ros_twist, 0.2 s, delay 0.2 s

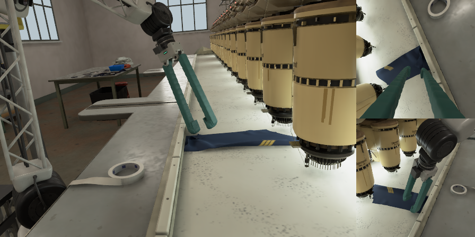R 568 237 49, 35 -20 -92, -79 46 -40, 50. Camera 574 -648 352, -10 95 -30, 99 8 -8

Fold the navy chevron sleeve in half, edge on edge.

twist: {linear: {x: 0.030, y: -0.011, z: 0.083}, angular: {x: -0.02, y: -0.01, z: 0.00}}
gripper: {position: 0.050}
